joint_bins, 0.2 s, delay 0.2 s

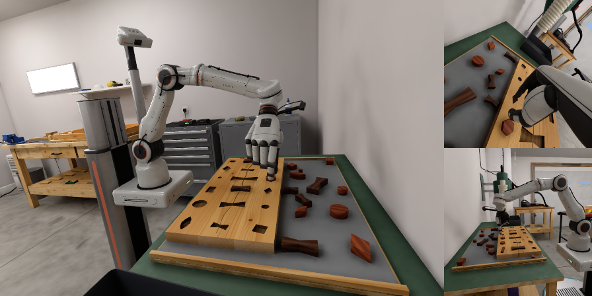R joints 3 25 84 -66 91 76, 655 -165 90, -1 -1 -100, -7 -100 2, 22, tips 22 36 176, 21 97 178, 9 62 105, -14 57 93, -31 56 84. Torso joints 394. Base. Camera 727 -876 369, -31 92 -25, 95 29 -10

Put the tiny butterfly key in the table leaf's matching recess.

127 139 117 126 131 130 40 128 128 128 128 128 128 128 128 128 128 128 128 128 128 128 128 128 128 128
